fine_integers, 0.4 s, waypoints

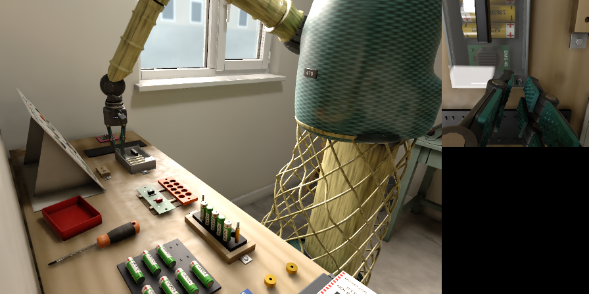R 791 -352 58, 0 0 -100, 100 -5 0, 18. Base. Camera 872 729 484, -41 -83 -38, -91 42 6
79080,-35180,5760,22721,21623,25,1756,0,0,0

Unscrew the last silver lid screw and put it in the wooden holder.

78115,-34730,5690,28932,12170,17,1757,-1,0,0
